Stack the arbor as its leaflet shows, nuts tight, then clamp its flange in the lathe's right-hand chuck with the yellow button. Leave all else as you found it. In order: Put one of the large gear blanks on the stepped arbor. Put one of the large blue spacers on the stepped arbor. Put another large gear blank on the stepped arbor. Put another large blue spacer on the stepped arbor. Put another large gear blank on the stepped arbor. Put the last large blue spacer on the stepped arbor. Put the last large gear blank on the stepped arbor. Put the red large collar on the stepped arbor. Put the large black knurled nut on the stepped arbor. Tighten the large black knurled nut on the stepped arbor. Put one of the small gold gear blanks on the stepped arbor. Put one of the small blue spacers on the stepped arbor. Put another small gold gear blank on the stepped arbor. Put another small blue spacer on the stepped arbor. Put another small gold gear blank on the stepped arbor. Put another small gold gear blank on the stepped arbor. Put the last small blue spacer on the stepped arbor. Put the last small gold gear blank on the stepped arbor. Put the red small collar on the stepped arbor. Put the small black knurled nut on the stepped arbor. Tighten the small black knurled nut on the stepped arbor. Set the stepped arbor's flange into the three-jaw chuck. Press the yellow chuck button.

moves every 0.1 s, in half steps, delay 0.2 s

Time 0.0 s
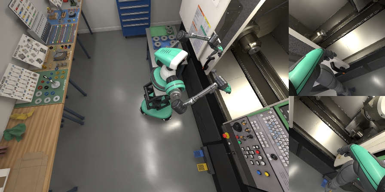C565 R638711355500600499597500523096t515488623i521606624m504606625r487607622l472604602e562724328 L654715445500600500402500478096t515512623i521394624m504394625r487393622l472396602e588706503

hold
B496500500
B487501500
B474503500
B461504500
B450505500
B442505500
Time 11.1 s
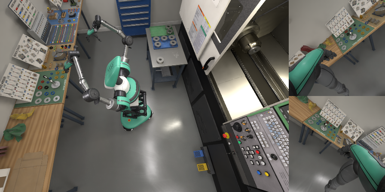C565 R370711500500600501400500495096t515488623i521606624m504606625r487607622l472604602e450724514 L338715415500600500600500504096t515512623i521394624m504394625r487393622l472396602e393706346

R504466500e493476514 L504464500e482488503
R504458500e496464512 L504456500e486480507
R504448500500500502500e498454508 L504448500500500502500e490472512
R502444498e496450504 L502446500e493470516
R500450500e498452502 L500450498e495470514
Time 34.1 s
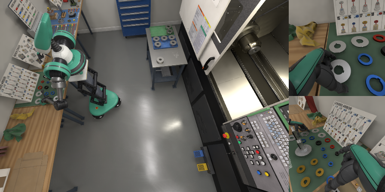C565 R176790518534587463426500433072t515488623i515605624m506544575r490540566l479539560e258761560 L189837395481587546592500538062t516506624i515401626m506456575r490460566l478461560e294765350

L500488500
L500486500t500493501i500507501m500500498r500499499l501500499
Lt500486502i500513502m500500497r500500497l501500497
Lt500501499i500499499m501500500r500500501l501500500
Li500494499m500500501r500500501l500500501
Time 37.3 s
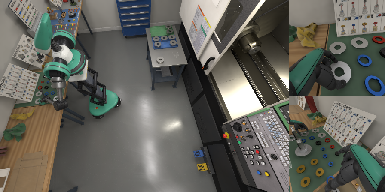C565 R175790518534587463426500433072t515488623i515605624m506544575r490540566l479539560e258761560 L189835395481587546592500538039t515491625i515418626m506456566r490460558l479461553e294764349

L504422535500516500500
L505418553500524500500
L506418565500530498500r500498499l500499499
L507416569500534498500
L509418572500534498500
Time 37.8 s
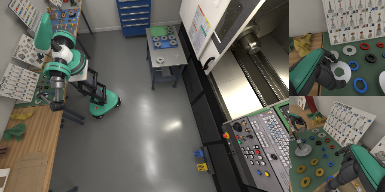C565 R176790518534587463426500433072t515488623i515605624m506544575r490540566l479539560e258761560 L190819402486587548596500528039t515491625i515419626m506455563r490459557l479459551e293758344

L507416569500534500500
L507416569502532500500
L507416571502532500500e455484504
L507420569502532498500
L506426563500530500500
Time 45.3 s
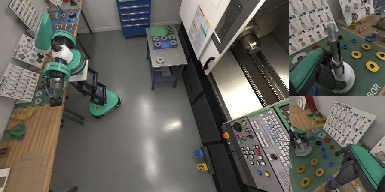C565 R176790518534587463426500433072t515488623i515605624m506544575r490540566l479539560e258761560 L200824449512587549597500476047t516495625i515411626m506456572r490460565l478461557e276767359

hold
hold
Li500502500
L498494498t500498500
L499484496
L496478485
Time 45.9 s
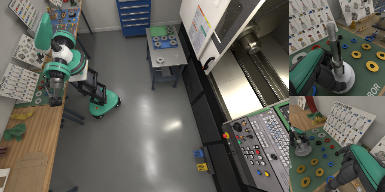C565 R175790518534587463426500433072t515488623i515605624m506544575r490540566l479539560e258761560 L200824449512587549597500476048t515496624i515411625m506456574r490460566l478461559e276767359

L492480465
L489486446500498500500
L488490434500490500500
L492496435500478500500
L501508446500464498500
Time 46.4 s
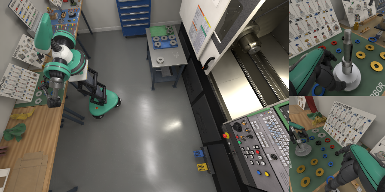C565 R175790519534587463426500433072t515488623i515605624m506544575r490540566l479539560e258761560 L198820442511587549597501477046t515495624i515411625m506456574r490460566l478461559e277764354

L509516457500454498500
L513520461498446500500
L513520461498442502500
L512520465500444502500e559536530
L510516469500452500500
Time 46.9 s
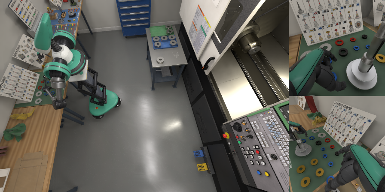C565 R175790518534587463426500433072t515488623i515605624m506544575r490540566l479539560e258761560 L198822428493587549599500514046t515495624i515411625m506456574r490460566l478461559e289766352

L507512477498464500500
L504510486498476500500
hold
hold
hold
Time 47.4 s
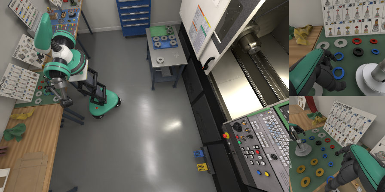C565 R175790518534587463426500433072t515488623i515605624m506544575r490540566l479539560e258761560 L199826421478587544589500545046t515495624i515411625m506456574r490460566l478461559e300773358

hold
L496510498t500498500i500503500
L493522495t500494500i500507500
L489534493502498502500
L489538493t500495500i500505500
L495536495i500504500
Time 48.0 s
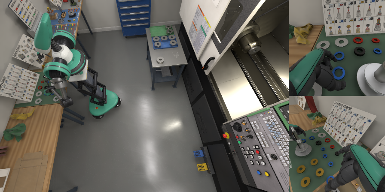C565 R176790518534587463426500433072t515488623i515605624m506544575r490540566l479539560e258761560 L199828421478587544589500546043t515493624i515414625m506456574r490460566l478461559e299774359

L498526498t501491500i501510500m500500498r500500498l501500499
L500516498t501500500i500501500m500500501r499500500l501500500
Lt501500500i500498500m500500501r500500501
L500500500t500503500m500500501r500500501
hold
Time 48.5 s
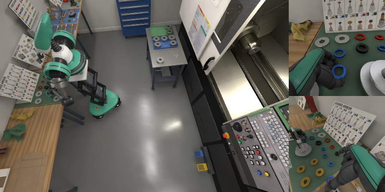C565 R175790518534587463426500433072t515488623i515605624m506544575r490540566l479539560e258761560 L197836420477586545589500546029t515484624i515425625m506456573r490460565l479461559e300776362

Lt499499500i500501500
Lt499494500i500505500
Lt500494500
Li500505500
Lt500496500i500504500
Lt500499500i500501500
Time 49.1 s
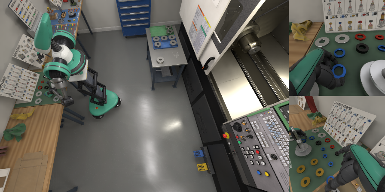C565 R175790518534587463426500433072t515488623i515605624m506544575r490540566l479539560e258761560 L197836420476586544589500546029t515483624i515423625m506456574r490460566l479461559e300776362

Lt500494499i501506499m500500499r500500499l500500499
Lm500500497r500500497l500500498
Lt500493499i501507499l500500497
Li500506500m500500497r500500497
Lt500494500i500506500m500500498r500499498
Lt500494499i500506499m500500497r500499498l500499498
L502500500t500493499i501507499r500499498
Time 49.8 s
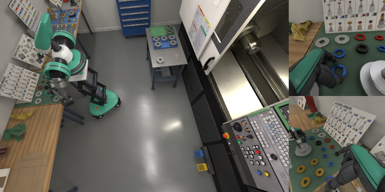C565 R176790519534587463426500433072t515488623i515605624m506544575r490540566l479539560e258761560 L197835420476586545589500546018t516476624i516430625m506456571r490460563l479461557e300776362

L502486500t500492498i501508498m500500498r500499498l500499498
L500468500500502500500t500491498i501509498m500500498r500499498
L494448501500512500500t500493498i500507498m500500497r500499497l500499498
L490436503500526500500t500495499i500505499m500500497l500499498
L483436506500542498500t500494499i500506499m500500497r500499497
L479440509500554498500t500492498i501508498m500499498l500500498
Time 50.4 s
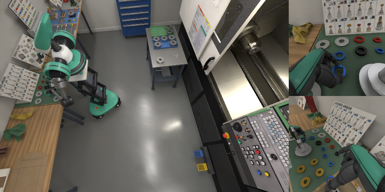C565 R176790519534587463426500433072t515488623i515605624m506544575r490540566l479539560e258761560 L197830420478586545590500544018t516476624i516431625m506456567r490458559l478459554e299774360

L477440509500562498500t500490498i501510498
L475438509500566498500t501488497i502512497m500499499
L474438511500566498500t501485497i502514497
L476436517502566498500t501483496i502516496
L481436526502566498500
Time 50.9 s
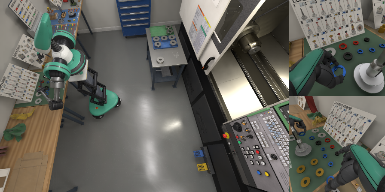C565 R175790518534587463426500433072t515488623i515605624m506544575r490540566l479539560e258761560 L193814422501587549600500498019t515476624i516431625m506455564r490457556l478459551e284758347

L483436536502568498500
L490436549502568500500
L491436555502566500500
L495436560502566498500t501487497i501514496r499499499
L496438562500566498500t502485496i502515495
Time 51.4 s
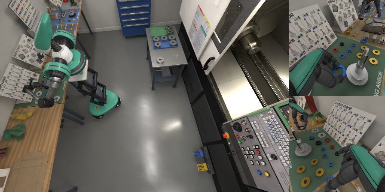C565 R175790518534587463426500433072t515488623i515605624m506544575r490540566l479539560e258761560 L189799430529587541582499443018t515476624i516431625m506455563r490457556l478459551e266752351

L498442560500564500500t502484496i502516495
L499446556500558500500t501489497i501510497m500500499
L499458542500544500500t501491498i500508498
L498470528500530500500t501490498i501510498
L500486514500516500500t500495499i500505499
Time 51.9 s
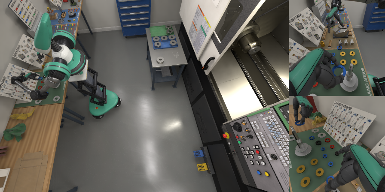C565 R175790518534587463426500433072t515488623i515605624m506544575r490540566l479539560e258761560 L189785443546586521543500410019t515476624i516431625m506455563r490456556l478459551e246747370

hold
hold
hold
hold
L500498500
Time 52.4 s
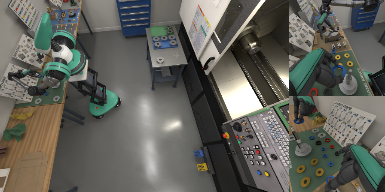C565 R175790518534587463426500433072t515488623i515605624m506544575r490540566l479539560e258761560 L189780448549586512525500403019t515476624i515431625m506455562r490456556l478459551e241744376

L506498501
L522500505e508502481
L537502507
L547504508
L545512508500498500500
L532536506
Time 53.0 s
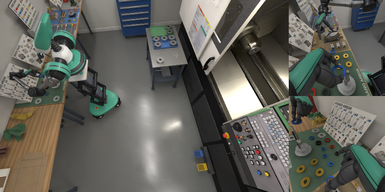C565 R175791519534587463426500433072t515488623i515605624m506544575r490540566l479539560e258761560 L193780448549587512525500403019t515476624i515430625m506455562r490456556l478459551e243745373

L514558502
L504576500
L500580500
L500570500
L500552500
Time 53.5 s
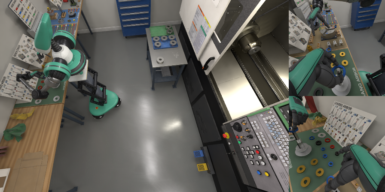C565 R176790518534587463426500433072t515488623i515605624m506544575r490540566l479539560e258761560 L200791450549587512526500403019t515476624i515430625m506455562r490456556l478459551e248751371

L502540500
L502532498
L500530498e501502504
L500522500
L500510500
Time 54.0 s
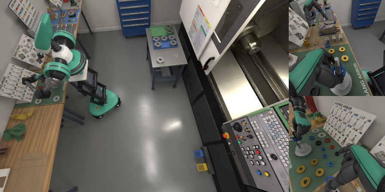C565 R175790518534587463426500433072t515488623i515605624m506544575r490540566l479539560e258761560 L200804450549586513526500403019t515476624i515430625m506455562r490456556l478459551e249756374

L502504500
L500500500
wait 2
L500502500
L500506500
L500510500
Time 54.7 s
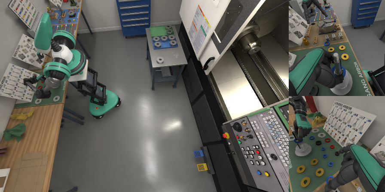C565 R175790518534587463426500433072t515488623i515605624m506544575r490540566l479539560e258761560 L200808450549587513526500403019t515476624i515430625m506455562r490456556l478459551e249756374

L500510500
L500510500500502500500
L500512500
L500512500
L500510500
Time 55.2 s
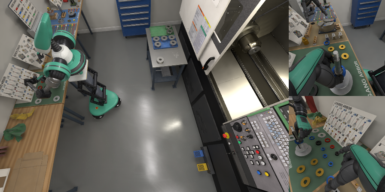C565 R175790518534587463426500433072t515488623i515605624m506544575r490540566l479539560e258761560 L200809450549587513526500403019t515476624i515430625m506455562r490456556l478459551e249756375

L500510500500500502500t500494499i501506499
L500512498t500492498i501508498
L500500500500500500500t500489498i501510498
Lt500488497
hold
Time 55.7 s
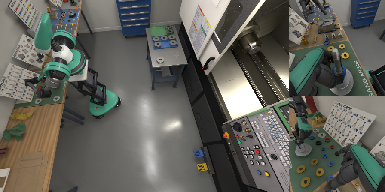C565 R176790518533587463426500433072t515488623i515605624m506544575r490540566l479539560e258761560 L199811450548587513525500403019t516477624i516431625m506455562r490456556l478459551e249757376

L500500498
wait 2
Lt500492498i501508498
L502500498500496500500t499495499i500505499
L502502498500490500500
L502502496500486500500
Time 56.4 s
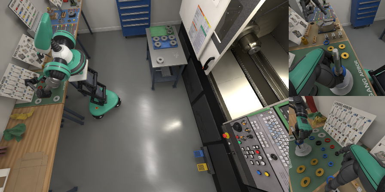C565 R176790519534587463426500433072t515488623i515605624m506544575r490540566l479539560e258761560 L200811450548587513525500403019t516476624i516431625m506455562r490456556l478459551e249757376

L502502498500484500500t500493499i501507499
L502500498500486500500t500495499i501505499
hold
L500502500
hold
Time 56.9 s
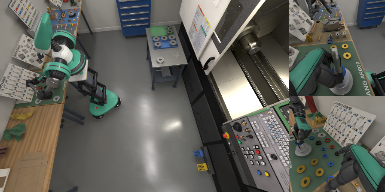C565 R175790518534587463426500433072t515488623i515605624m506544575r490540566l479539560e258761560 L200812450547587518536500407018t515476624i515430625m506455562r490456556l478459551e253758372

hold
hold
hold
L500500500500504500500
L500502500
L500504500500506500500
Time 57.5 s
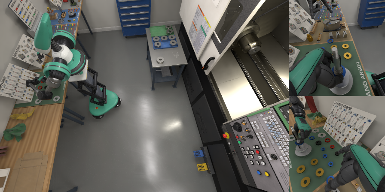C565 R175790518534587463426500433072t515488623i515605624m506544575r490540566l479539560e258761560 L200812450547587518536500407018t515476624i515430625m506455562r490456556l478459551e253758372

L502504500
hold
L500502500
L500500500
hold
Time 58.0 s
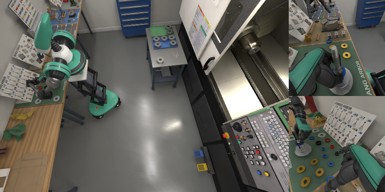C565 R175790519534587463426500433072t515488623i515605624m506544575r490540566l479539560e258761560 L200813450547587517533500406018t515476624i516430625m506455562r490456556l478459551e252758373

hold
hold
L500510500
L500522500
L500530500
L500532500
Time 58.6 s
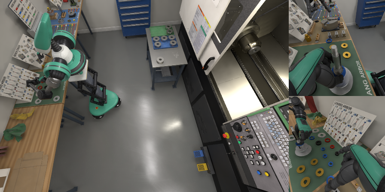C565 R175790518534587463426500433072t515488623i515605624m506544575r490540566l479539560e258761560 L200814450547587517533500406018t515476624i516430625m506455562r490456556l478459551e252759374

L500530500
L500526498
L500514498
hold
hold
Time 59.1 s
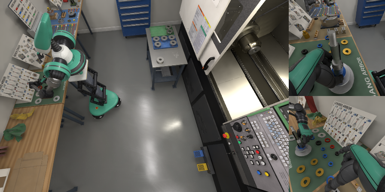C565 R175790519534587463426500433072t515488623i515605624m506544575r490540566l479539560e258761560 L200822450547587517533500406018t515476624i516430625m506455562r490456556l478459551e252761377

L500502500
L500504500
L502506500
L500500500t501493499i501508498
Lt501492498
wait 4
Lt500495499i500505499
hold
hold
